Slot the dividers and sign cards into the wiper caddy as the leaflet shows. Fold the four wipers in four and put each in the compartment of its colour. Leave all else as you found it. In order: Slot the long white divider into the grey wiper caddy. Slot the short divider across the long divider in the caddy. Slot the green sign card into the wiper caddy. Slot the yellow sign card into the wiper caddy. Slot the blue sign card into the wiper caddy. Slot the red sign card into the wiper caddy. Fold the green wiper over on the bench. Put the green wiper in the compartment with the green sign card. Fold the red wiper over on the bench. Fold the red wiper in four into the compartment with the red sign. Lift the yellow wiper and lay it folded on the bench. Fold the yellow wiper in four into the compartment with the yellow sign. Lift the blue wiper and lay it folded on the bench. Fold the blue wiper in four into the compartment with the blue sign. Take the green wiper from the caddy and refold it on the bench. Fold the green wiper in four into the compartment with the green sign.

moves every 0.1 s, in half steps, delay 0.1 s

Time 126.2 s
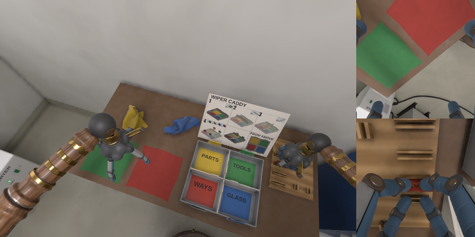C562 R651759317500600500456501590028t500476679i524500679m500524679r476500679e668651221 L447707314500600500595500468196t500610679i610500679m500390679r390500679e384640229

R501518496
R501516498
R501512498
R501506498
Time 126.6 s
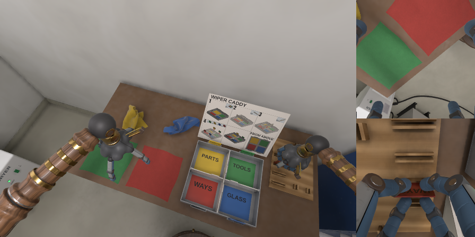C562 R651763317500600500457499590028t500476679i524500679m500524679r476500679e667653221 L447707314500600500595500468196t500610679i610500679m500390679r390500679e384639229

hold
hold
R501500496
hold
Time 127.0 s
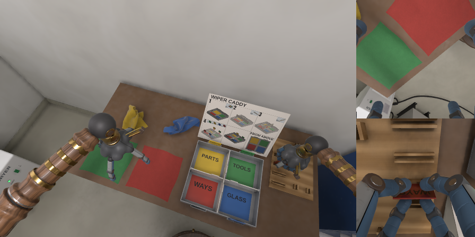C562 R651764317500600500456499590028t500476679i524500679m500524679r476500679e667653221 L447707314500600500595500468196t500610679i610500679m500390679r390500679e384639229

hold
R501498496
hold
hold
Rt500502500i497500500m500497500r503500500
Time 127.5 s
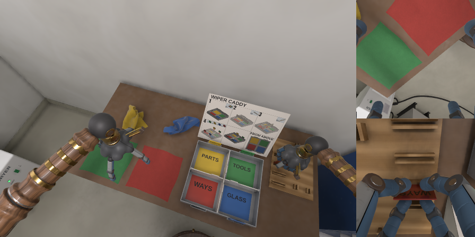C562 R651764317500600500456499590028t500476679i524500679m500524679r476500679e667653221 L447707314500600500595500468196t500610679i610500679m500390679r390500679e384640229

Rt500504500i495500500m500495500r506500500
Rt500504500i495500500m500495500
Rt500504501i495500500m500494500r506500500
Rt500504501i495500500m500494500r506500500
Rt500505500i495500500m500494500r506500500
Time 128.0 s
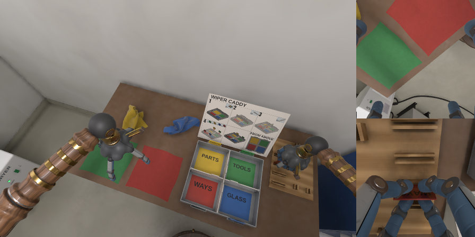C562 R651764317500600500456499590017t500481679i518500679m500518679r482500680e667653221 L447707314500600500595500468196t500610679i610500679m500390679r390500679e384640229

Rt500506499i494500499m500494499r507500499
Rt500506499i494500499m500494499r507500499
Rt500505497i492500496m500492496r509500495
R501500496t500515490i477501485m500476484r524499484
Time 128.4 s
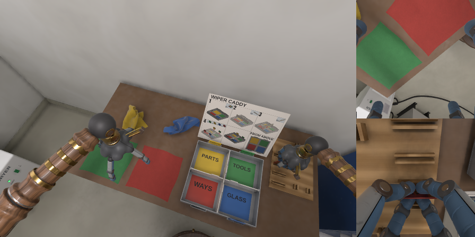C562 R651764317500600500456499590008t500486680i514499680m500513680r487501680e667653221 L447707314500600500595500468196t500610679i610500679m500390679r390500679e384639229

R501500496t500525482i465501472m500463471r537499470
Rt500527480i462501468m500461467r540499466
Ri464502470r539499467
Rt500525482i465502472m500462469r538498468
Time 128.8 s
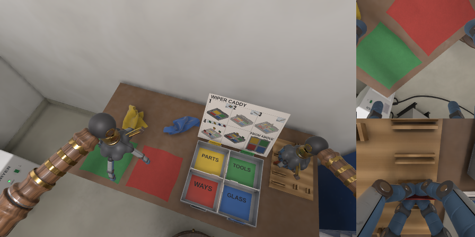C562 R651764317500600501457499590002t500489677i510498677m500511678r490501678e667654221 L447707314500600500595500468196t500610679i610500679m500390679r390500679e384640229

Ri465503472
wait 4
R501496498
hold
hold
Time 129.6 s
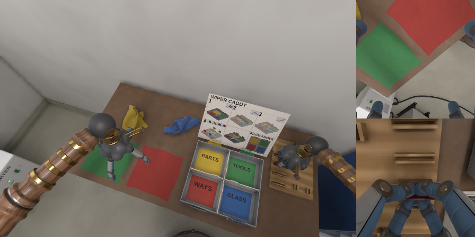C562 R651764317500600501457499590002t500489677i510499677m500511678r490501678e667653221 L447707314500600500595500468196t500610679i610500679m500390679r390500679e384639229

Ri465504472
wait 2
R499490496
R499478496i466505472r539497467
R501460498
R501444498e517474502
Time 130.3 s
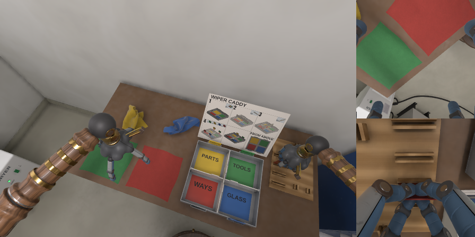C562 R651760317500600501457499590002t500489677i510499677m500511678r490501678e669652220 L447707314500600500595500468196t500610679i610500679m500390679r390500679e384640229

R499430496e523466501
R494426493e522466499
R476434487
R456450478
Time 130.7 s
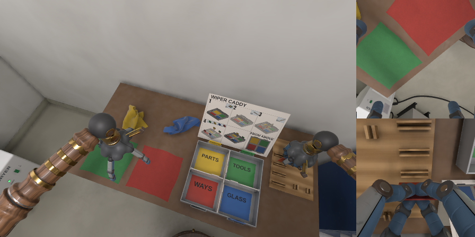C562 R650745316500600501457499590002t500489677i510499677m500511678r490501678e676645218 L447707314500600500595500468196t500610679i610500679m500390679r390500679e384639229

R442474471
R431492467i466506473r539496467
R428498465e494508501
R428498465e493506506
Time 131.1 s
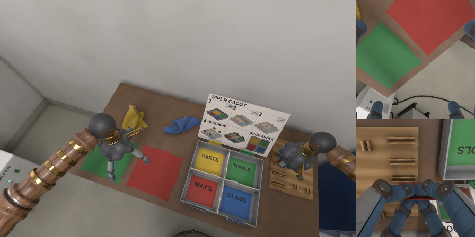C562 R636740310500600501456499590002t500489677i510499677m500511678r490501678e677646216 L447707314500600500595500468196t500610679i610500679m500390679r390500679e384639229

R430500465
R430500465
R428498465
R428498464
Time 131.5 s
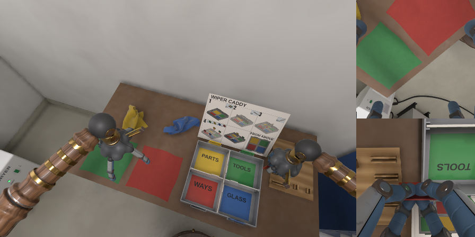C562 R620740303500600501457499590002t500489677i510499677m500511678r490501678e675649216 L447707314500600500595500468196t500610679i610500679m500390679r390500679e384640229

R428498464t499525482i466507473m500462468r539495467e482510512
R428498465e481508517
R428500465
R430500465
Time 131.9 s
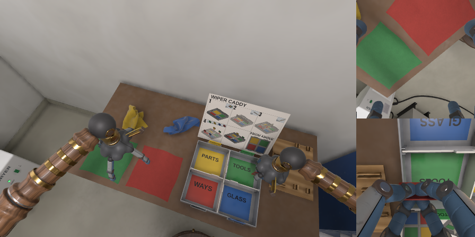C562 R603740295500600501457499590002t500489677i510499677m500511678r490501678e671652217 L447708314500600500595500468196t500610679i610500679m500390679r390500679e384640229

R430498465
R430498465
R430498465t499525482i466508473e470512521
R428498465500498500500e469510524
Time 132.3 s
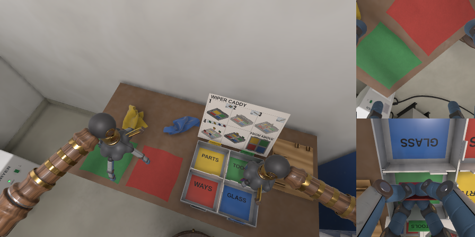C562 R587740287500600501457499590002t500489677i510499677m500511678r490501678e666655220 L447707314500600500595500468196t500610679i610500679m500390679r390500679e384639229

R428498465e466514522
R430500465e464518521
R428498465e462518521
R428498465e460516522
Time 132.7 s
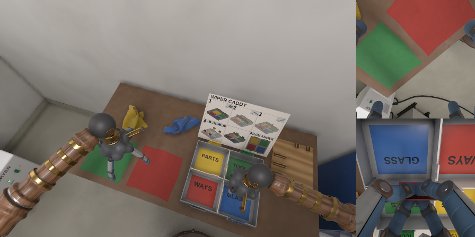C562 R571740280500600501456500590002t500489677i510499677m500511678r490501678e658659225 L447708314500600500595500468196t500610679i610500679m500390679r390500679e384640229

R430498465t499525482i467509473r539494466
R430498465
R428498465
R430498465
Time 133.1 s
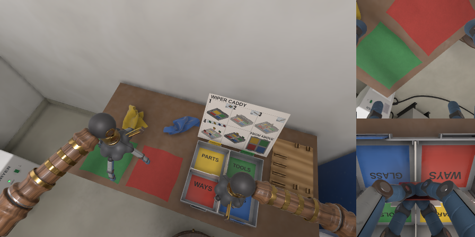C562 R555740273500600501456500590002t500489677i510499677m499511678r490501678e648663229 L447707314500600500595500468196t500610679i610500679m500390679r390500679e384640229

R430500465t499524482e450512522
R428500465t499524482i467510474e448510523
R430502465t499524483e445514519
R435508466t499524483e446516515
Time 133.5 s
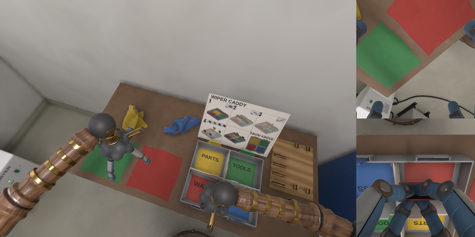C562 R539740265500600501456500590002t500489677i510499677m499511678r490501678e637666233 L447707314500600500595500468196t500610679i610500679m500390679r390500679e385639229

R456526478t499524483
R481542488t499524483
R497538495t499524483
R501524498t499524483
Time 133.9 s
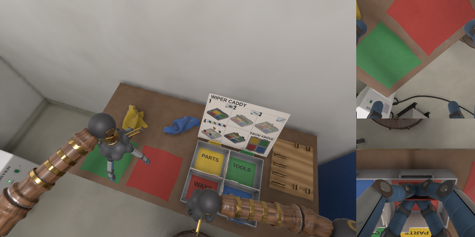C562 R531747261501600500456500590002t500489677i510499677m499511678r490501678e631670233 L446708314500600500595500468196t500610679i610500679m500390679r390500679e385639229

R503510497t499524483i467511474r540493466
Rt499524483
Rt499524483
Rt499524483
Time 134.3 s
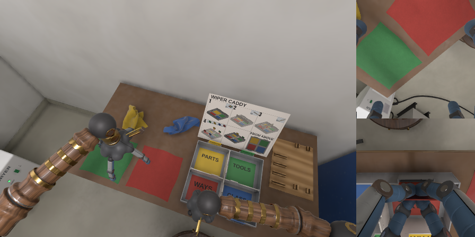C562 R531749261500600501456499590002t500489677i510499677m499511678r490501678e631670232 L447707314500600500595500468196t500610679i610500679m500390679r390500679e385639229

Rt499524483
R501500498t499524483
R501502498t499524483
R500504498t498524483
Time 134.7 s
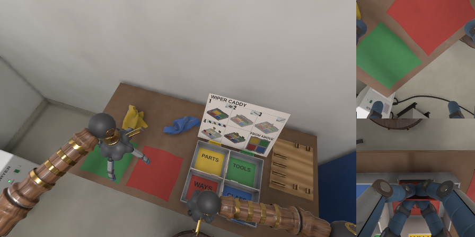C562 R531750261500600501456499590002t500489677i510499677m499511678r490501678e631671232 L447707314500600500595500468196t500610679i610500679m500390679r390500679e385639229

R500504498502498500500t498524483r540493465
Rt498524483
R501502498t498524483i467512474
R501502498t498524483m501461467
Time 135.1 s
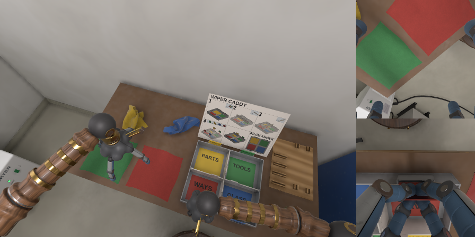C562 R531751261500600501455499589002t500489677i510499677m499511678r490501678e630671232 L447707314500600500595500468196t500610679i610500679m500390679r390500679e385639229

R501502498t498524483
R501504498t498524483
R501506498t498524483
R499506496t498524483r540492465
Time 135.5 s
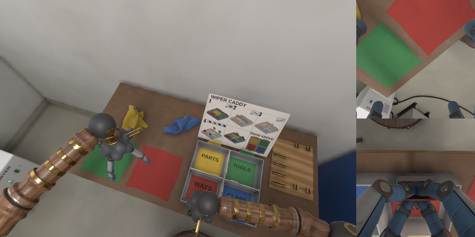C562 R531752261500600501455499589002t500489677i510499677m499511678r490501678e630671232 L447707314500600500595500468196t500610679i610500679m500390679r390500679e385639229

R499508496t498524483
R501508498t498524483
R501508498t498524483
R501508498t498524483i468513475
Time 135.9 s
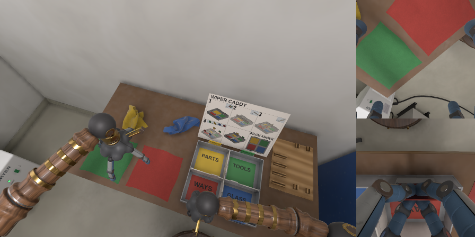C562 R530754261500600501455499589002t500489677i510499677m499511678r490501678e630672231 L447707314500600500595500468196t500610679i610500679m500390679r390500679e385639229

R501508498t498524483
R501506498t498524483
R501506498t498524483e497496505
R501504498t498524483
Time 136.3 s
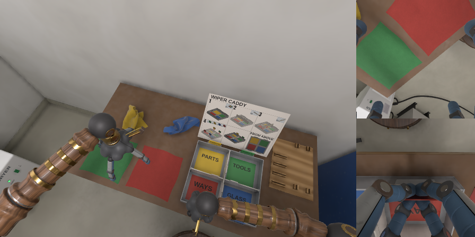C562 R530756261500600501455499589002t500489677i510499677m499511678r490501678e630672231 L447707314500600500595500468196t500610679i610500679m500390679r390500679e385639229

R501502498t498524484
Rt498524484
Rt498524484
Rt498524483
Rt498524483
Rt499518487i474506481m501469476r532497475
Rt500506496i491504495m500488493r512497493
R501500496t500499500i501500500m500501500r499500500
Rt500499500m500501500r499500500
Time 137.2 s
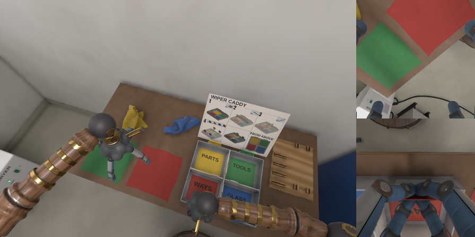C562 R530756261500600501455499589005t500487678i511499677m499512678r488501679e630672231 L447707314500600500595500468196t500610679i610500679m500390679r390500679e385639229

R501500498t500499500i502501500m500501500r499500500
Rt500498499i502501499m501501499r499499499
Rt500494500i506501500m501506499r494499499
Rt500489501i511501501m501510500r489499499
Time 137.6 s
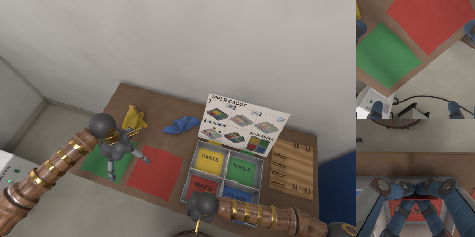C562 R530756261500600501455499589011t500484677i515499677m499515678r485501678e630672231 L447707314500600500595500468196t500610679i610500679m500390679r390500679e385639229

Ri511501501r489499500
Rt500496501i506501501r494499501
Ri502500501
R501490498r500500501
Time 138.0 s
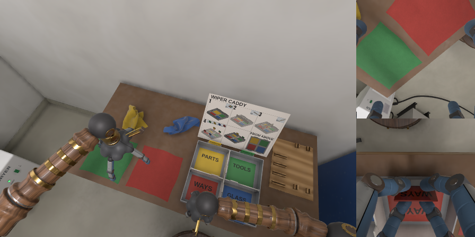C562 R530756261500600501455499589028t500476679i524500678m500524679r476500679e630672231 L447707314500600500595500468196t500610679i610500679m500390679r390500679e385639229

R501476498
R501458498
R504442499500498500500
R507434504500492500500e508470525
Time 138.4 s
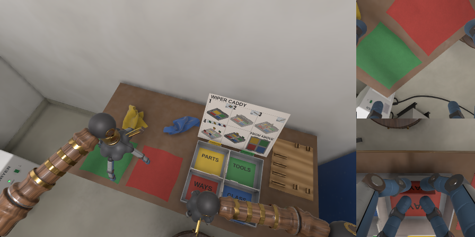C562 R531747262500600502455499589028t500476679i524500679m500524679r476500679e631670232 L447707314500600500595500468196t500610679i610500679m500390679r390500679e385639229

R510432508498484500500e509460531
R513430513498476500500
R519430518500472498500
R519430520500470498500
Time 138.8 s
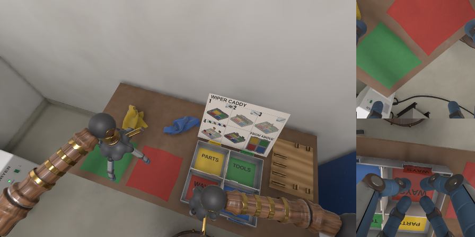C562 R533732265500600501440499580028t500476679i524500679m500524679r476500679e635660238 L447707314500600500595500468196t500610679i610500679m500390679r390500679e385640229

R519430520498470500500e513446530
R519436518498472500500
R516446515498476500500
R510462508498484499500
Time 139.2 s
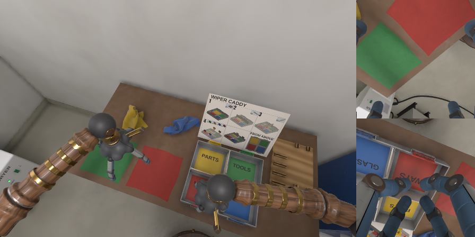C562 R537718269500600500424500565028t500476679i524500679m500524679r476500679e639650243 L447707314500600500595500468196t500610679i610500679m500390679r390500679e385639229

R505476505500490498500
R504490501500496500500
hold
R501498498
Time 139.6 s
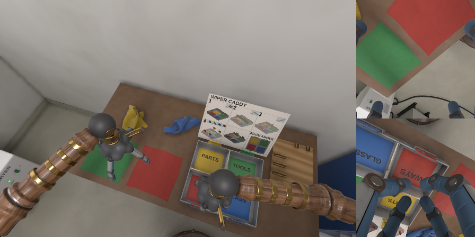C562 R538715270500600500422500562028t500476679i524500679m500524679r476500679e639648244 L447707314500600500595500468196t500610679i610500679m500390679r390500679e385639229

hold
hold
B500502500
B501507500
B502513500
